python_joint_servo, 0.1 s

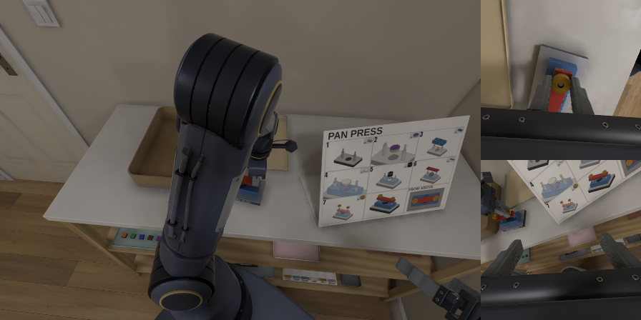R joints 7 -29 2 140 34 43 131, 306 -150 255, 52 56 -64, 42 -82 -38, 110. L joints -44 32 -62 117 12 43 102, 387 265 90, 0 0 -100, -83 -56 0, 26. Torso joints 497. Base. Head 38 51. Camera 31 46 686, 50 39 -77, 62 -79 0
right.servo_j([0.128, -0.501, 0.028, 2.437, 0.585, 0.743, 2.289])
right.gripper.move(0.110)
left.servo_j([-0.762, 0.552, -1.089, 2.034, 0.209, 0.750, 1.782])
left.gripper.move(0.026)
torso.move(0.497)
base.move(0.000, 0.000, 0.000)
head.move(0.665, 0.887)

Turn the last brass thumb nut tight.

right.servo_j([0.129, -0.501, 0.030, 2.436, 0.584, 0.743, 2.291])
left.servo_j([-0.677, 0.488, -0.962, 2.030, 0.076, 0.745, 1.430])
left.gripper.move(0.020)
head.move(0.662, 0.887)
